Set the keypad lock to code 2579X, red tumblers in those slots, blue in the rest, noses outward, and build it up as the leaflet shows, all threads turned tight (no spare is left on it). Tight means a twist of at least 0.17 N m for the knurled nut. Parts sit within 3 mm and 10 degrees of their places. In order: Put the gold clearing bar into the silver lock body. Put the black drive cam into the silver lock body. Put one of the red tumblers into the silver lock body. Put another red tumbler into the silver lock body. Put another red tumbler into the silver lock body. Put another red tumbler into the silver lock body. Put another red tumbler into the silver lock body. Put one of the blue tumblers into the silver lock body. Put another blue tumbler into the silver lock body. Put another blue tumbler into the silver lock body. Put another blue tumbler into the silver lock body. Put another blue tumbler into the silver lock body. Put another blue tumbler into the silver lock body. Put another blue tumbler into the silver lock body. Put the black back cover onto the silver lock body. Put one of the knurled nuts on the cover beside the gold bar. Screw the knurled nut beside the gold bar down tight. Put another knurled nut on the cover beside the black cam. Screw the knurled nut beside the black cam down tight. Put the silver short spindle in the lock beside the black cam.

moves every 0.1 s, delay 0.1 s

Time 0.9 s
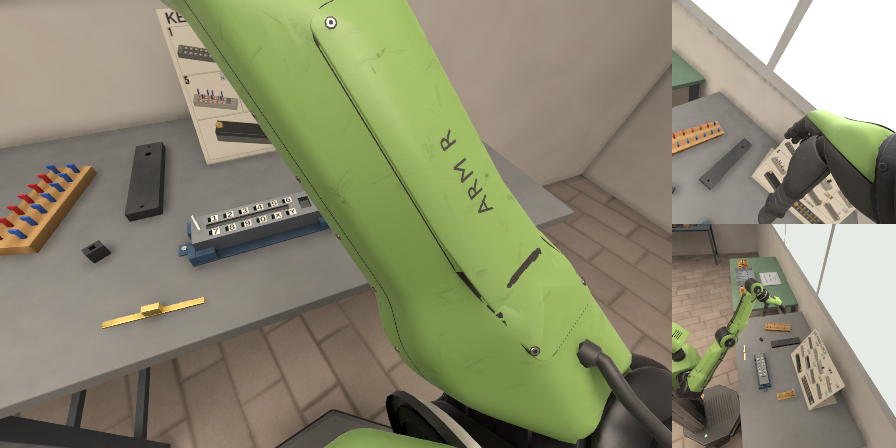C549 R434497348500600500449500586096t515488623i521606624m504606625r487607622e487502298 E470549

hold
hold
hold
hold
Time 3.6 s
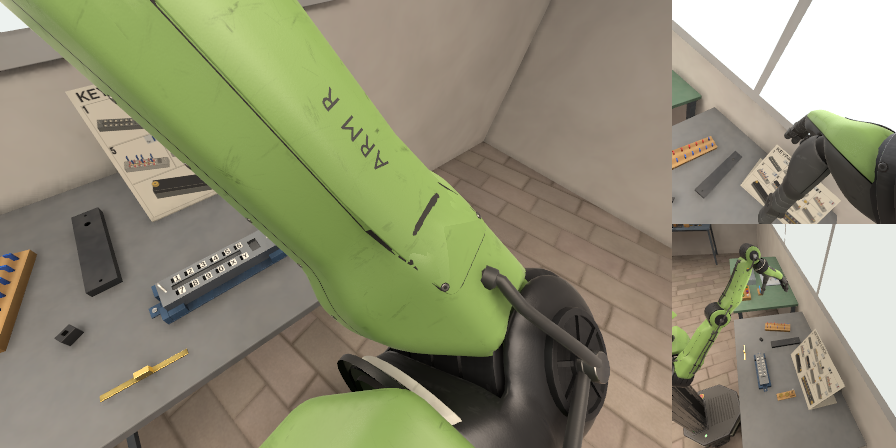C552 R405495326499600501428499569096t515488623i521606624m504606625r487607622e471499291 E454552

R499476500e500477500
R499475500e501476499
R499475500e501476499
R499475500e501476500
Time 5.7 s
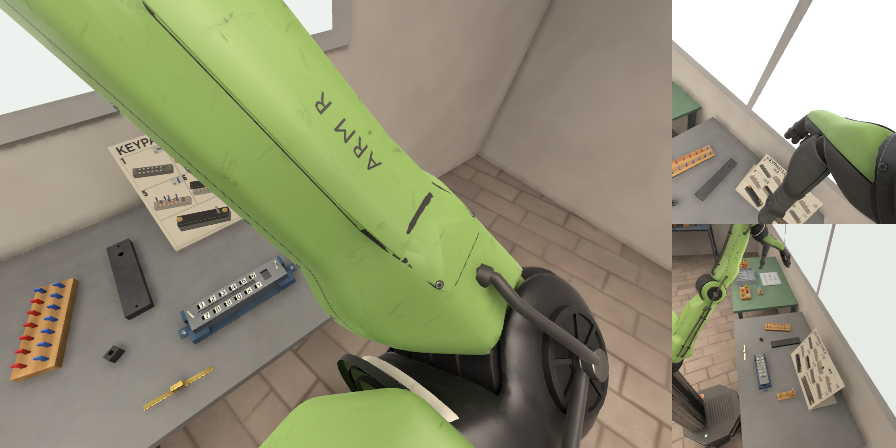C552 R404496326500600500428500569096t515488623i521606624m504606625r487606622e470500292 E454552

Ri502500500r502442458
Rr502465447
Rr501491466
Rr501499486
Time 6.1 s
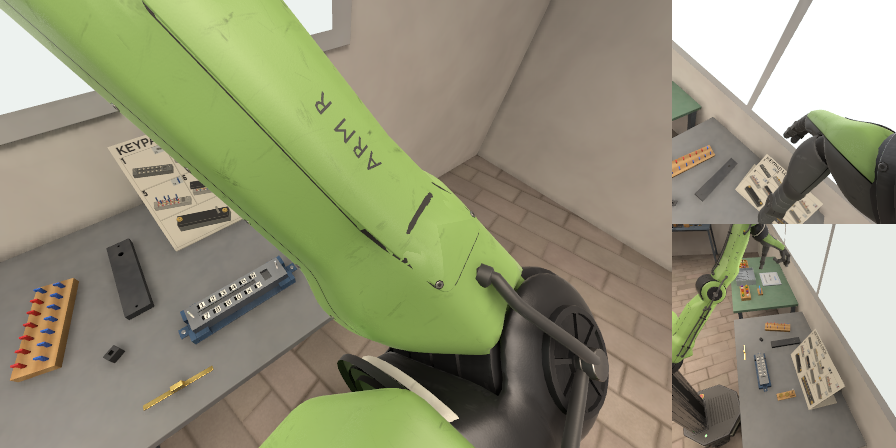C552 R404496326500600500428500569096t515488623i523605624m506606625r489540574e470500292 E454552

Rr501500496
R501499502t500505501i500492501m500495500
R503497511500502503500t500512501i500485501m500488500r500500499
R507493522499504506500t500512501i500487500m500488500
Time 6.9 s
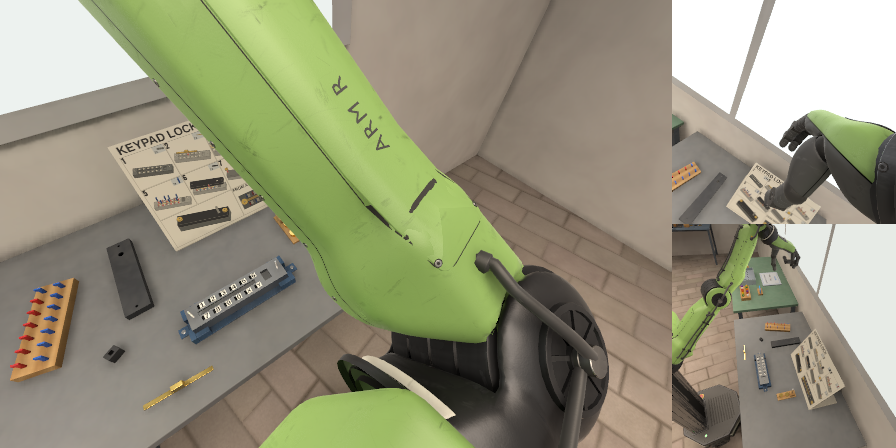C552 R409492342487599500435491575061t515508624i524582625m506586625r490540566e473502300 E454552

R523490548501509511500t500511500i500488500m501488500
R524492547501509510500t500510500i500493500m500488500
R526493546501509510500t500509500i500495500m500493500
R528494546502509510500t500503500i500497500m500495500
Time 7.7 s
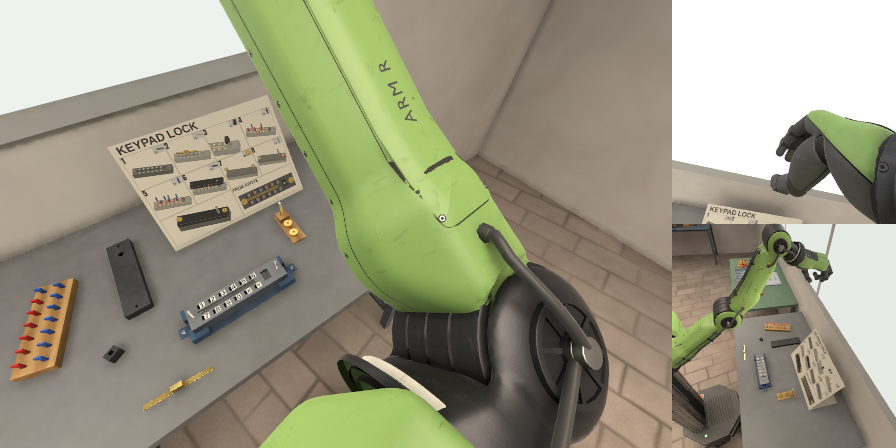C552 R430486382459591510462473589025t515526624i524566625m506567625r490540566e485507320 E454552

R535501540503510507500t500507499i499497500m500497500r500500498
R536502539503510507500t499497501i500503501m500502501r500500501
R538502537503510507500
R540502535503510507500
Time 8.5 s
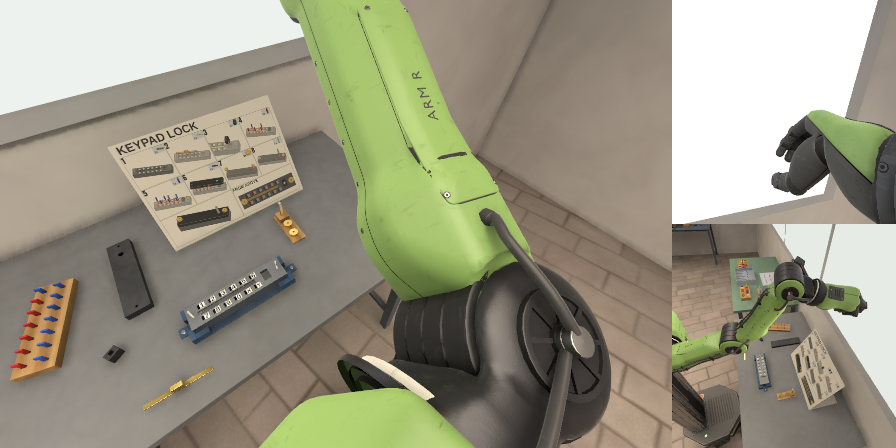C552 R462487414448579531495461592024t515528624i523566626m506566625r490540566e500517335 E454552

R544505527504511505500
R546506525505511504500
R547505523505511503500
R548506522505511503500
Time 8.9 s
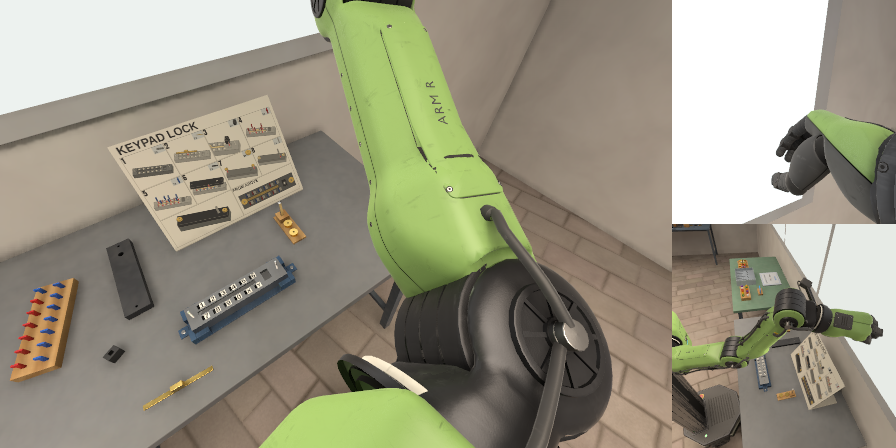C552 R481489426448573544512455589024t515528624i523566626m506566625r490540566e508524341 E454552

R548506520505511502500
R548506518506511502500
R549504515506511501500
R550504513506511501500
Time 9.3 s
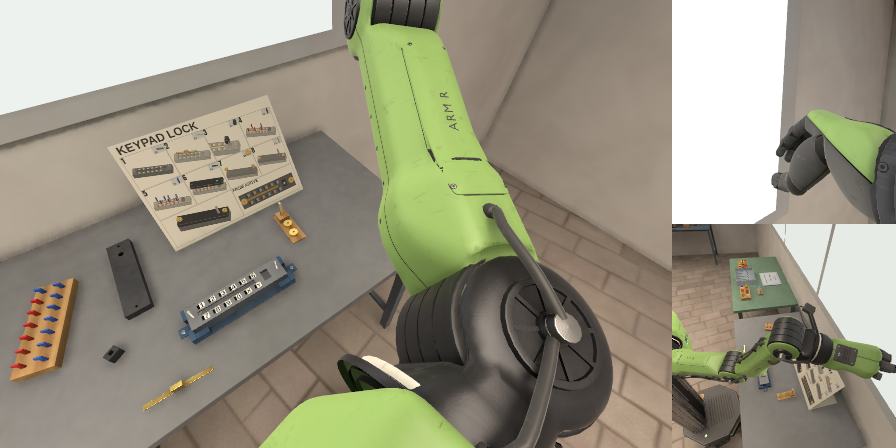C552 R502491435454567558527449582024t515528624i523566626m506566625r490540566e517530345 E454552

R551504511506511500500
R552504510507511500500
R552504507507511499500
R551503504507511498500
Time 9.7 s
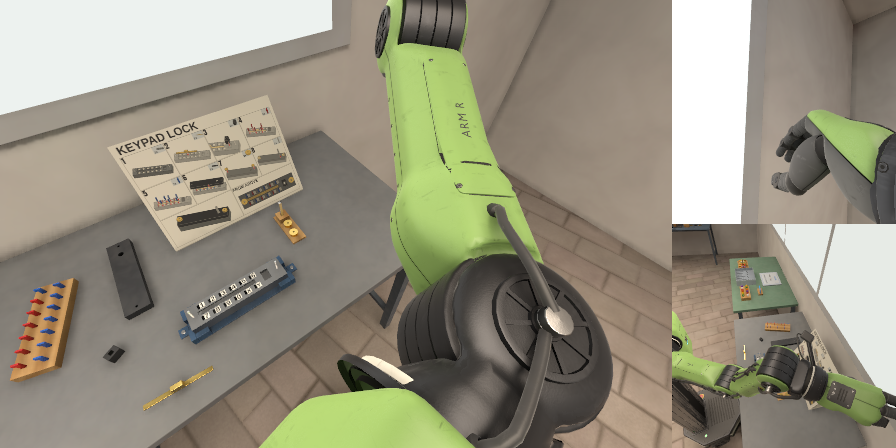C552 R524492441464561570540442571024t515528624i523566626m506566625r490540566e526537347 E454552

R551501501508511497500
R552500499508511497500
R552498496508511496500
R551496493509511495500
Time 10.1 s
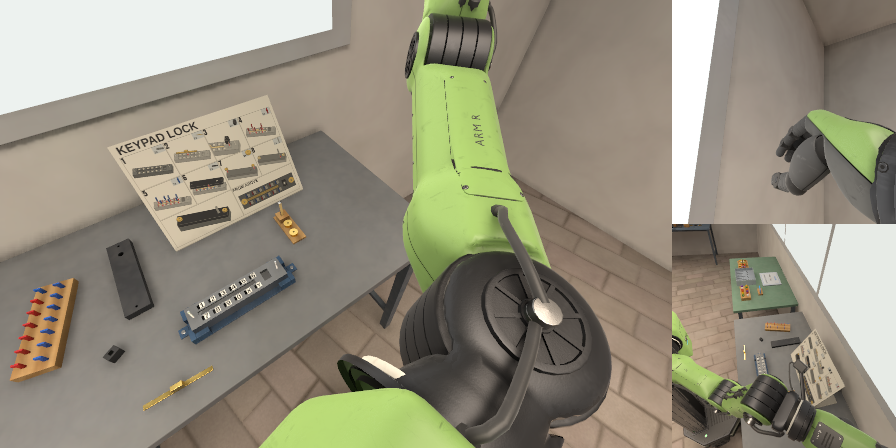C552 R546492442478554581548433557024t515528624i523566626m506566625r490540566e537543348 E454552

R550494490510512493500
R549492487510512491500
R545489484510511490500
R541486481511510489500
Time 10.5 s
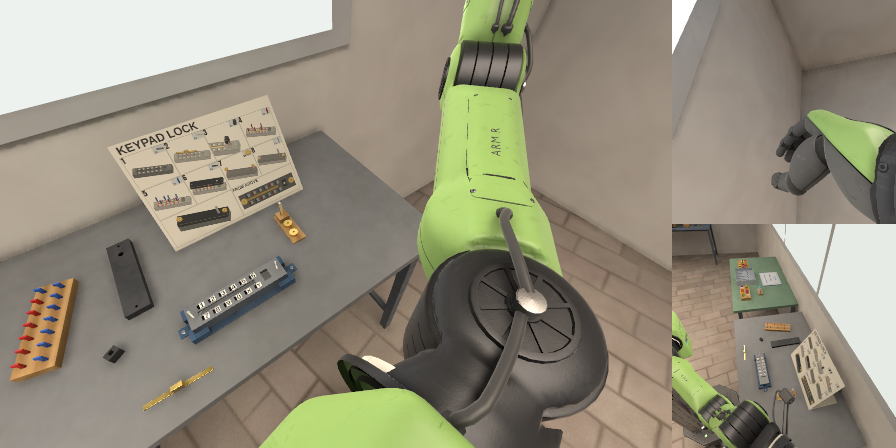C552 R568489438498543590548421539024t515528624i523566626m506566625r490540566e550550346 E454552

R534484480511509488500
R528482479510508486500
R520481479509507485500
R513481480508506485500
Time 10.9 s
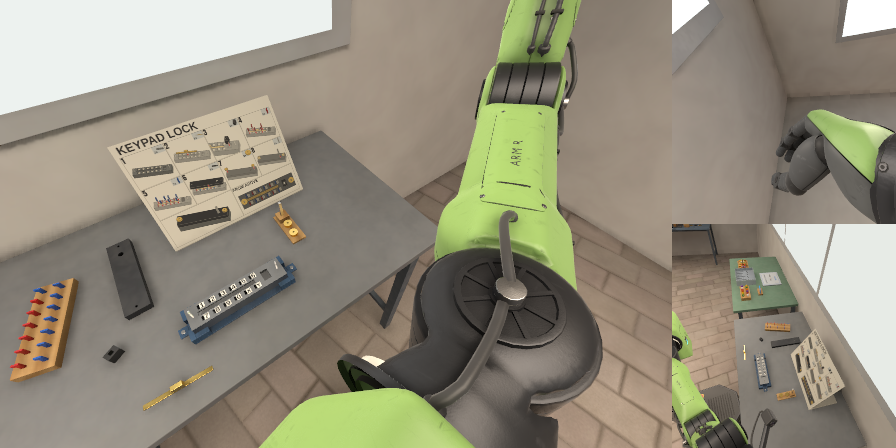C552 R583481430517527595536409520024t515528624i523566626m506566625r490540566e563554342 E454552

R506480481508505484500
R500480481508504483500
R493481483507502483500
R487482485506501483500
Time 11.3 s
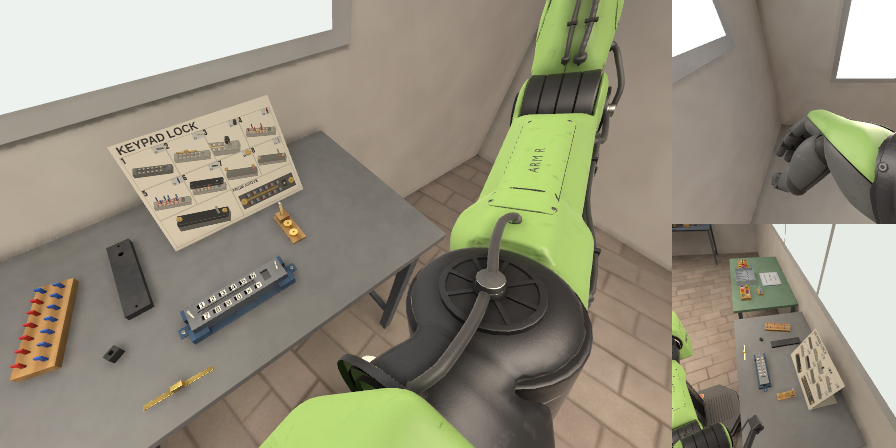C552 R585472422528510596513401507024t515528624i523566626m506566625r490540566e574554336 E454552

R481484488506500482500
R476487490505499482500
R472490492504499482500
R469492493503498482500
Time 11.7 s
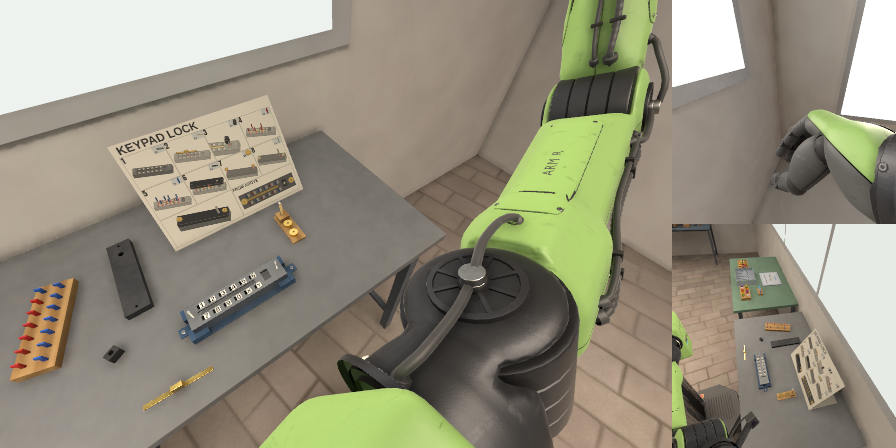C552 R578466418529497596491400499024t515528624i523566626m506566625r490540566e581552331 E454552

R465496495502497482500
R462499497501496482500
R460503499501495482500
R458507501500495482500
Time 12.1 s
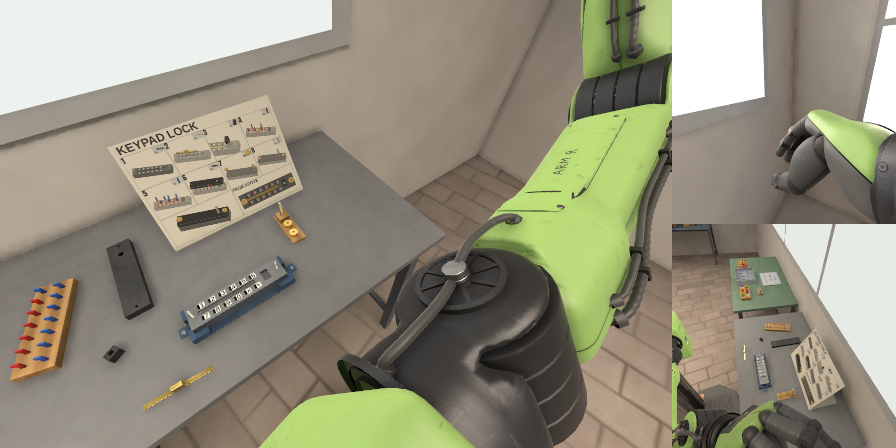C552 R562464415522485596462408495024t515528624i523566626m506566625r490540566e586548327 E454552

R457511503499495482500
R456515503499494482500
R456519503498493482500
R456523504497493483500
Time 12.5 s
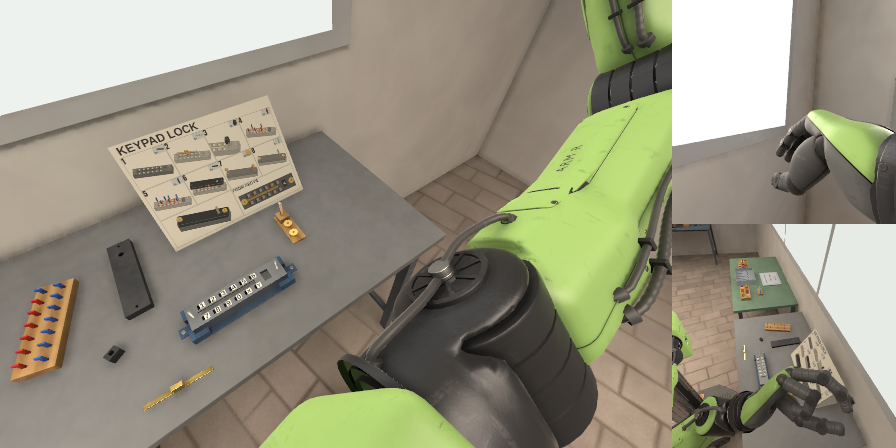C552 R543469416510482598440420491024t515528624i523566626m506566625r490540566e587543324 E454552

R457526505496493483500
R457530504496492484500
R460533505495492485500
R463535505495493485500
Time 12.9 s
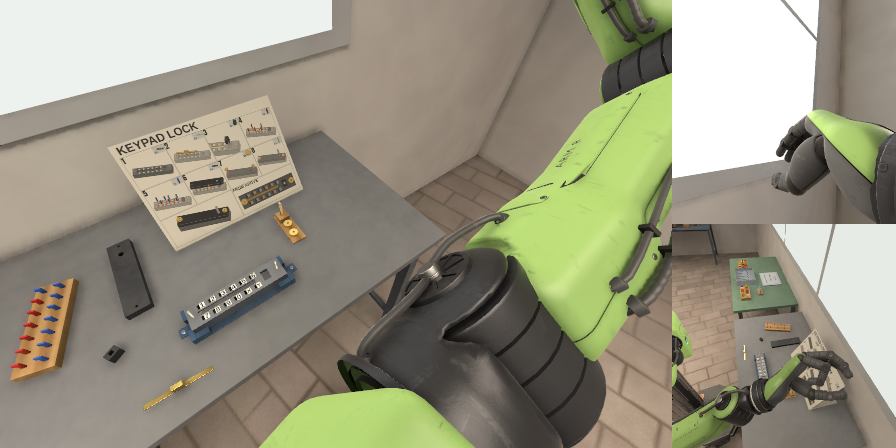C552 R525481418496486599424436487024t515528624i523566626m506566625r490540566e587537323 E454552

R465537504495493486500
R466539503494493486500
R468541503493493487500
R471542502493493487500
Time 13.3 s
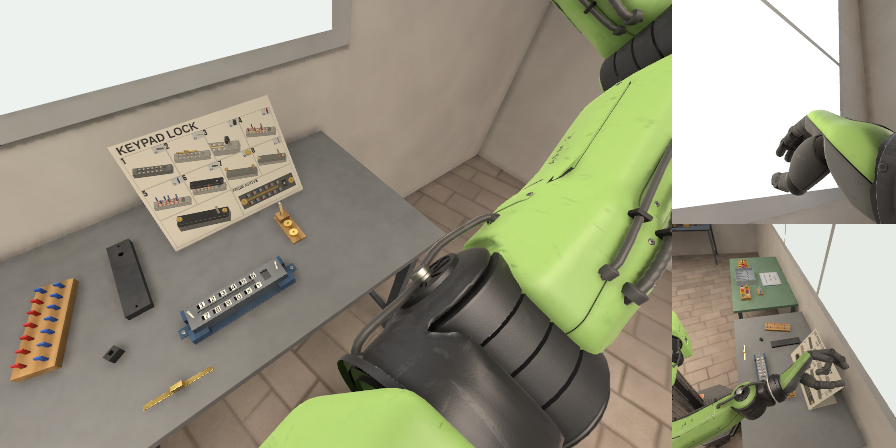C552 R510498419484496599413453484024t515528624i523566626m506566625r490540566e585533324 E454552

R473544501493492488500
R475545500493493488500
R478546500493493489500
R480547499492493489500
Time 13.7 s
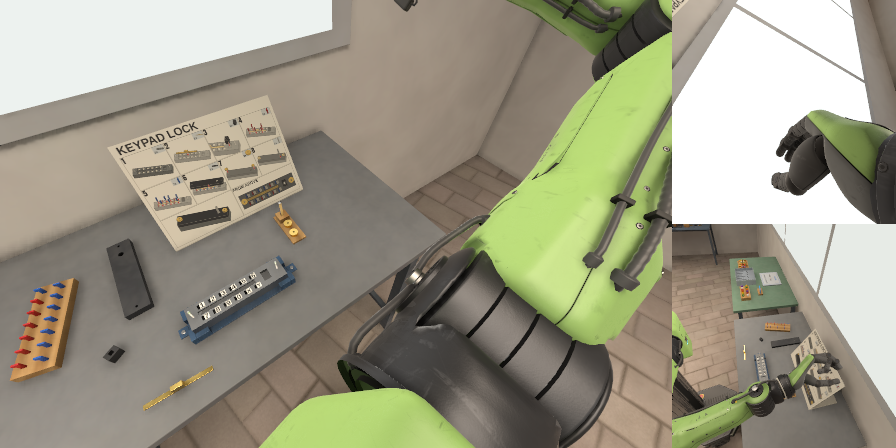C552 R498517419474509596408467479024t515528624i523566626m506566625r490540566e582531325 E454552

R482548497492493489500
R484549495491494489500
R486549495491494490500
R488549494491494490500
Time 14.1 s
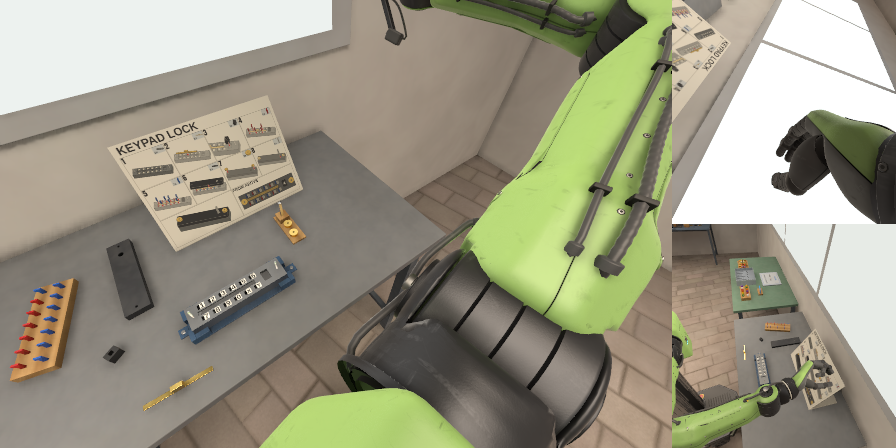C552 R491538418468524592406478473024t515528624i523566626m506566625r490540566e579529328 E454552

R491548493491494490500
R493546492492495491500
R496528495495497495500
R499511498
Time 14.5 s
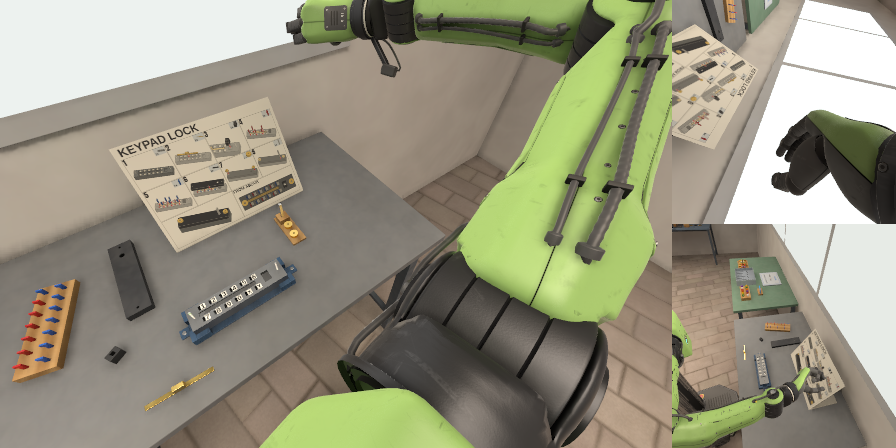C552 R487560415465539585406487467024t515528624i523566626m506566625r490540566e575531330 E454552

hold
hold
R498520495496498496500
R497541491492496493500
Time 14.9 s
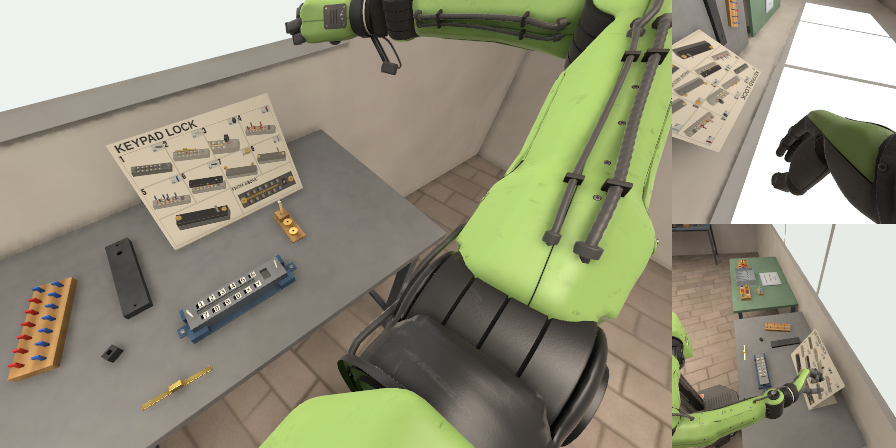C552 R487558415465540585406487467024t515528624i523566626m506566625r490540566e575529330 E454552

R498551489490495492500
R500551488490495492500
R503550487490495492500
R505549484490495492500
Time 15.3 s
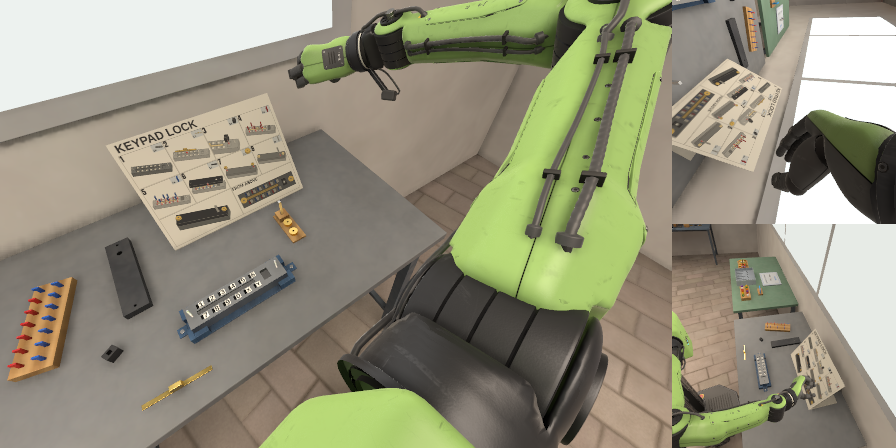C552 R486578410465554577408493462024t515528624i523566626m506566625r490540566e572531333 E454552

R506548484490495492500
R508548483490496492500
R510547482489496492500
R512546481489496493500
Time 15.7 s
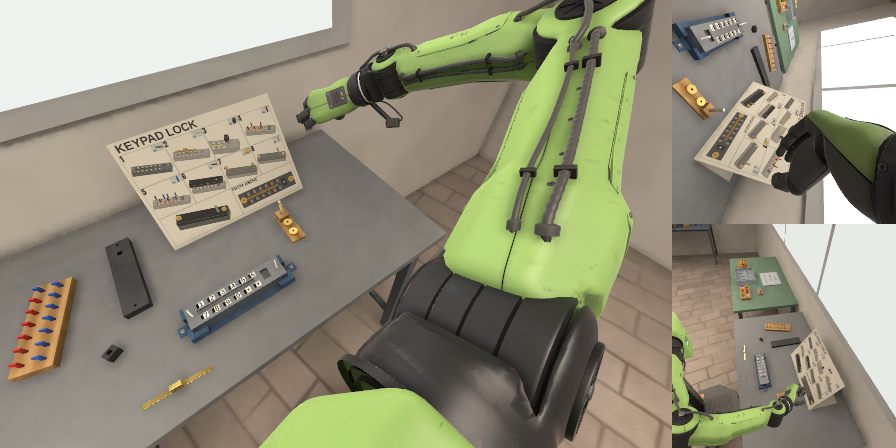C552 R490602402467569564410498456024t515528624i523566626m506566625r490540566e570534335 E454552

R514545480489497493500
R515544479489497493500
R517543478489497493500
R519541477489497493500
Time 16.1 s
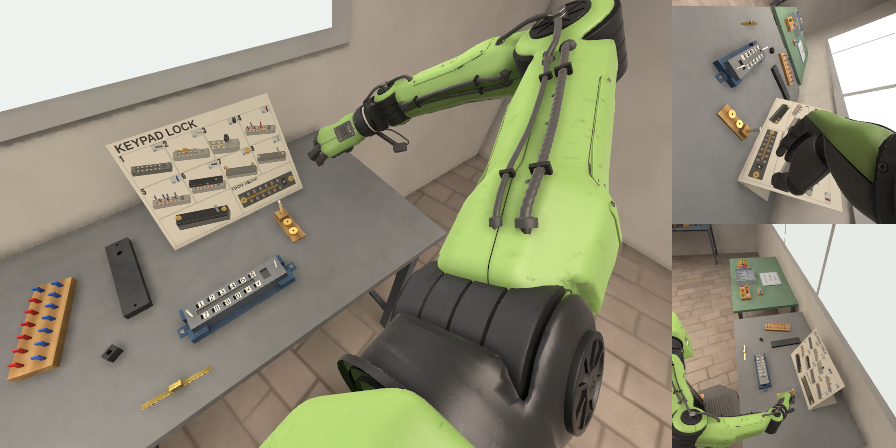C552 R496621393472582551412500452024t515528624i523566626m506566625r490540566e568538338 E454552

R521540475489498493500
R520536475490498494500
R513522484494499496500
R505508494
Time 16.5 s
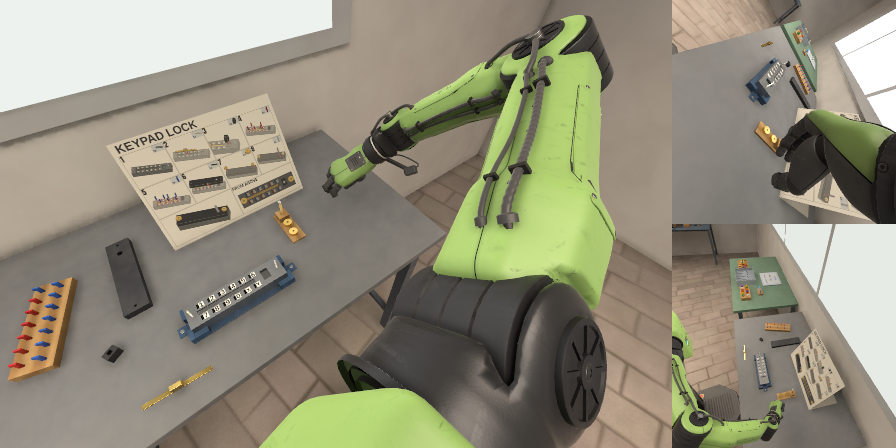C552 R505638383478590537414500449024t515528624i523566626m506566625r490540566e567543339 E454552

hold
hold
hold
R500501499
R502505497499499499500
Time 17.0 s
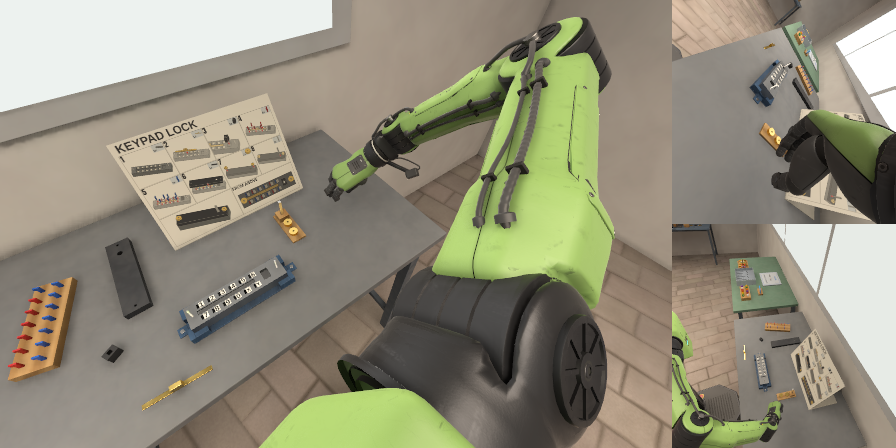C552 R505638383479591537414500449024t515528624i523566626m506566625r490540566e567544339 E454552

R511517488495499497500
R521528479492499495500
R527533473490499494500
R528531471490499494500
